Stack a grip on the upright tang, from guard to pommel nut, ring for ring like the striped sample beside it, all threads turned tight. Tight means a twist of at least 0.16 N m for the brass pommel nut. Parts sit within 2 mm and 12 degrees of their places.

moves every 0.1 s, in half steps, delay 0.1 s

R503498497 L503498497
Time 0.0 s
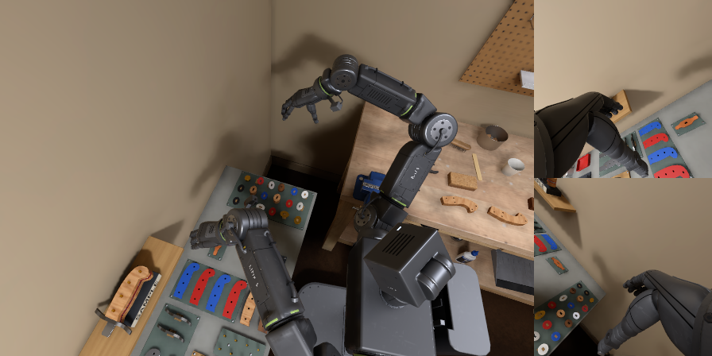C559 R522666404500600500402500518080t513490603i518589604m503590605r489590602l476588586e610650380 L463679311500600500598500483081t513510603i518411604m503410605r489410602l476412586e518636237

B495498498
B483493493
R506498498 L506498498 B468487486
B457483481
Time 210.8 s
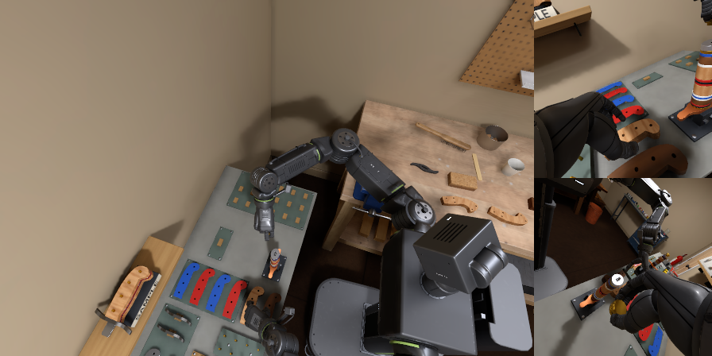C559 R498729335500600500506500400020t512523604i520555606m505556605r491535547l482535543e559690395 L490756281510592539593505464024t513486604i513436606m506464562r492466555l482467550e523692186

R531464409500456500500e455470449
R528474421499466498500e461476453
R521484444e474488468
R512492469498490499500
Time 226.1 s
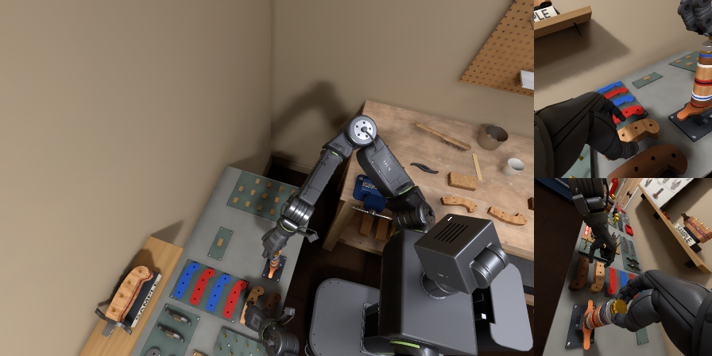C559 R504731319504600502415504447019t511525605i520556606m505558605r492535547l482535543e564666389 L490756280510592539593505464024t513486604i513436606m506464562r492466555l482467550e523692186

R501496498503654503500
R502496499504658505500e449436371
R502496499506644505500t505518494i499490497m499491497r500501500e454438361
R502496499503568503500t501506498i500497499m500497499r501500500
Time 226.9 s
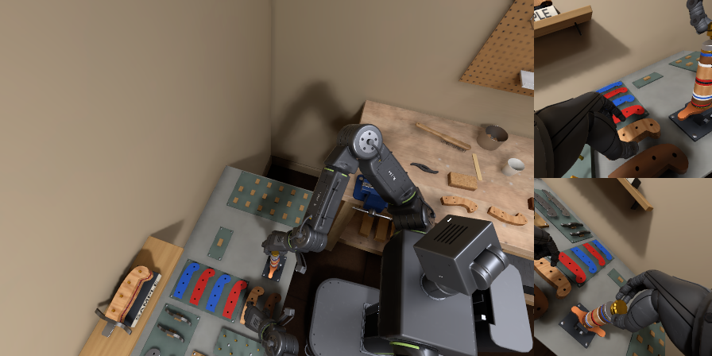C559 R503731318503600500402503518023t511523605i521558606m506560605r492535547l482535543e560652371 L489756280510592539593505464024t513486604i513436606m506464562r492466555l482467550e523692186

R503498503496348501500t500493500i500505500m500505500r500500501l500500501e529584604
R500498500494348502500t501494500i500505500m500505500r500499503l500499501e507626600
R498498501492348502500t502503500i500498500m500498500r500499508l500498507
R497498503492346502500t501507500i500494500m500495500
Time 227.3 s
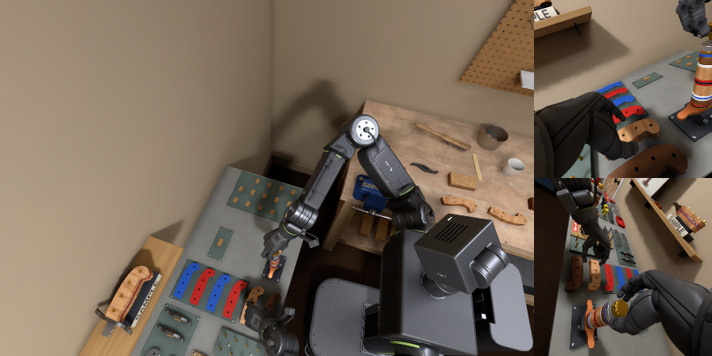C559 R504731318504600502418505442034t511518605i520563606m505565606r492534549l482534544e565663387 L490756280510592539593505464024t513486604i513436606m506464562r492466555l482467550e523692186

R497498505492344500500t501507500
R501498502492342500500t500501500i500493500m500494500
R501498498489346499500i500498500m500494500e425578453
R503498497491414498500e457534469
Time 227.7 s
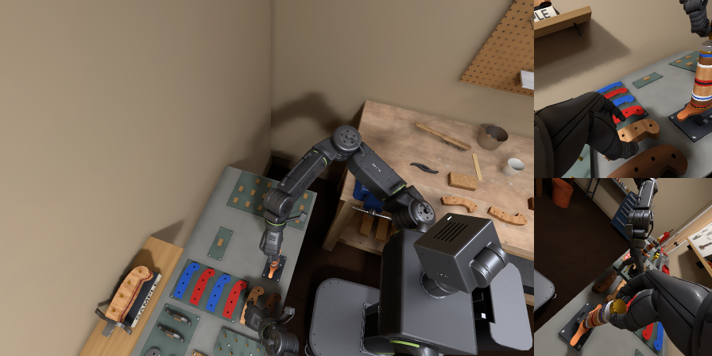C559 R503731319502600504485504401023t513522605i520557606m505559606r492534555l482533550e558683392 L490756281510592539593505464024t513486604i513436606m506464562r492466555l482467550e523692186

R503498497494504500500t501509498i499494498m500498499
R506496500500586500500t502519495i499491498m500496498r500500498l501500498e547454530
R507496502502632501500t502523493i499490497m500495497
R506496500501646502500t503520494r500500497e562396513
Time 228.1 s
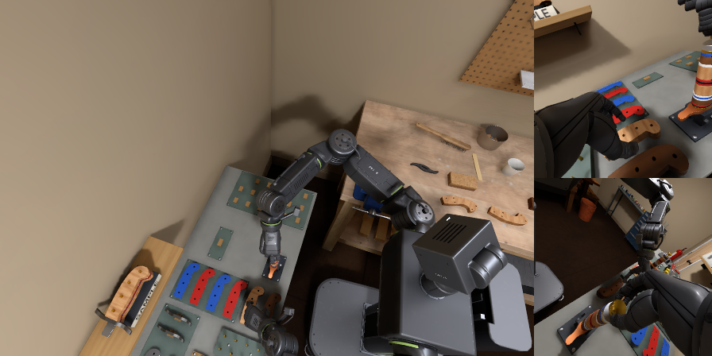C559 R503731319503600502487503401020t512523605i521556606m505556605r492534554l482533549e556685391 L489756281510592539593505464024t513486604i513436606m506464562r492466555l482467550e523692186

R505496496499648502500t504520493i498488496m499492497l501500498
R505496496499646502500t505522492i497487496m499490496r500500498e534378461
R505494496501644502500t505523491r500500498l500500498
R505494496501646504500t506523491r500500498l500500498
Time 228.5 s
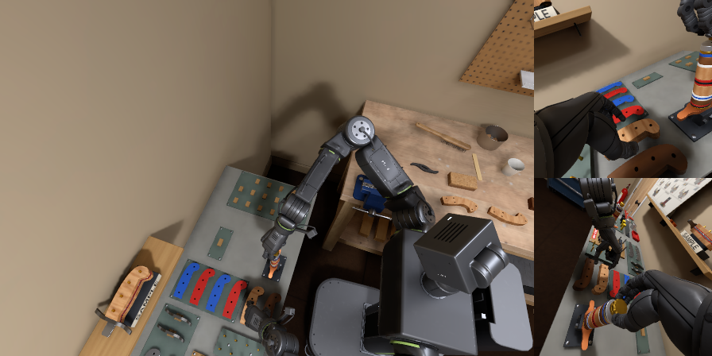C559 R503731319504600502421504438019t510524604i521555606m505557605r492534552l483533547e564669391 L490756280510592539593505464024t513486604i513436606m506464562r492466555l482467550e523691186

R503494497504650505500r500500498
R503494497504656505500
R501494498506658505500t506521492i497486495r500501498l500501498e444448370
R501494498506618505500t503512497i498492498m500494498r500500499l500500499e460456389
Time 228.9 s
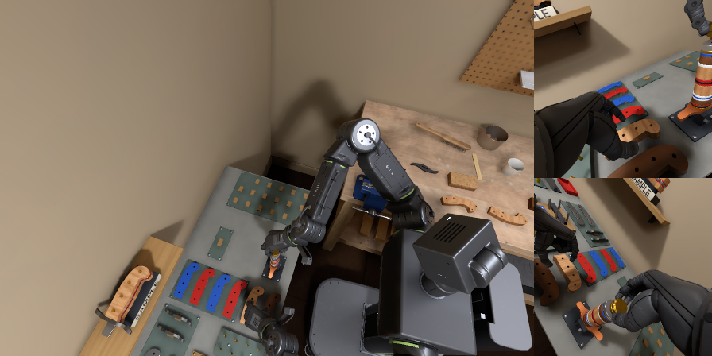C559 R504731318505600499401505512019t511525604i521556606m504557605r492533550l482533545e562656378 L489756280510592539593505464024t513486604i513436606m506464562r492466555l482467550e523692186

R504494499504530505500t500501500i500499500m500499500r500500501l500500501
R504494499501444504500t499499500i501501500m500501500e522506539
R504496501498384501500t500499500i500501500m500502500r500500501l500500501
R506498505496356499500t500498500i500502500m500502500e545550610
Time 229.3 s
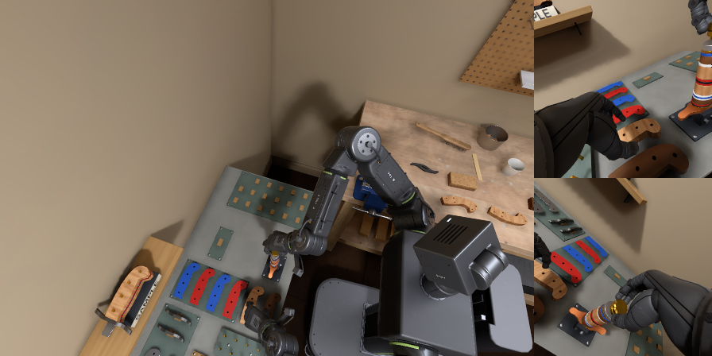C559 R503731318503600500404503529022t511523605i521558606m504560606r492534550l482533545e559652369 L489756280510592539593505464024t513486604i513436606m506464562r492466555l482467550e523692186

R504500505496348501500t500498500i500503500
R501498502494348502500t500494499i500505499m500505499r500500502l500500501e523600604
R498498501495348504500t501495499i499504499m501505499r500500503e502638596
R499496502492348502500t502506500i499493500m501500500r499500505l500500505
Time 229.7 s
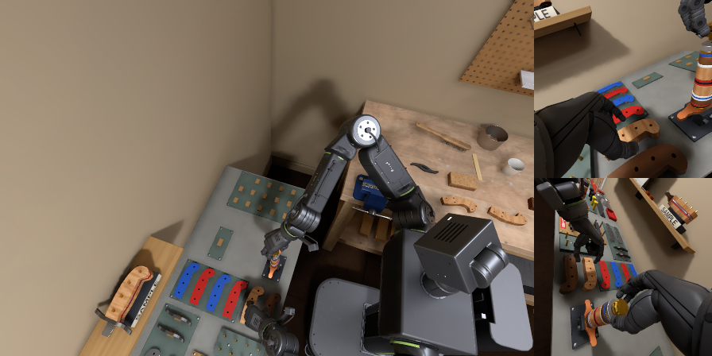C559 R504731318505600502412505453030t511520604i521562605m504563605r492534551l482533546e564660385 L490756280510592539593505464024t513486604i513436606m506464562r492466555l482467550e523692186

R497498505492346502500t502504500i499495500m501501500
R499498504492344500500i500495500
R500498500491342498500t500499500i500493500e426590464
R503498495491352498500t500506499i499495499m500496500e425560445
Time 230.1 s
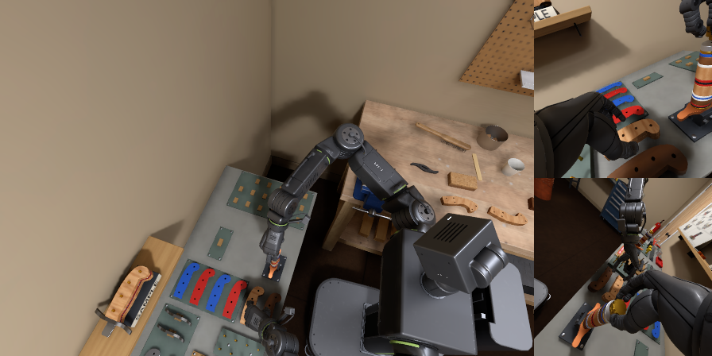C559 R503731319503600503472504404026t513522604i520558606m505565605r491534555l482533550e560681393 L490756281510592539593505464024t513486604i513436606m506464562r492466555l482467550e523692186

R503498495491394498500t501514496i499491497m500492498r500500498l500500498
Rt502523492i498489496m500488497l501500498
R504498499496474499500t501523492r500500497
Ri498490497l501500498
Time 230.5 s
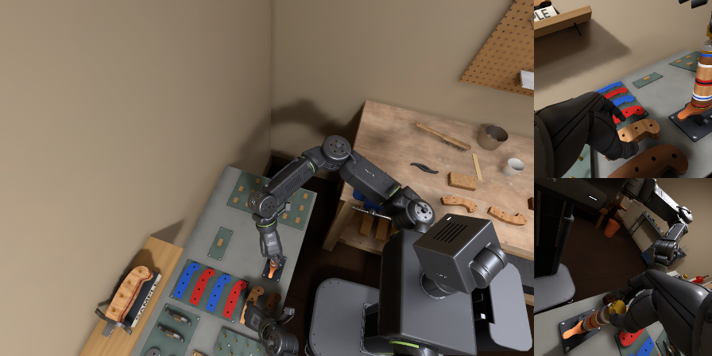C559 R503731319502600501526500404020t514523604i520555605m505557603r491534554l482533549e551688387 L489756281510592539593505464024t513486604i513436606m506464562r492466555l482467550e523692186

Rr500500498
Ri499489497r500500498l500500498
Rt500522492r500500498l500500498
R503498495502514501500
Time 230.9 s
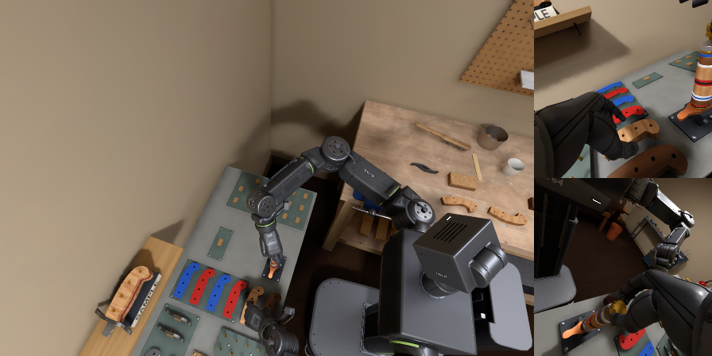C559 R503731319503600500529499404020t514524604i520555605m505557603r491533551l482533546e551689386 L490756281510592539593505464024t513486604i513436606m506464562r492466555l482467550e523692186

R503498495502556501500r500500498l500501498e528478525
R503500495504600501500
R503500497504636501500e570434546
R503498497502650501500r500501498l500501498
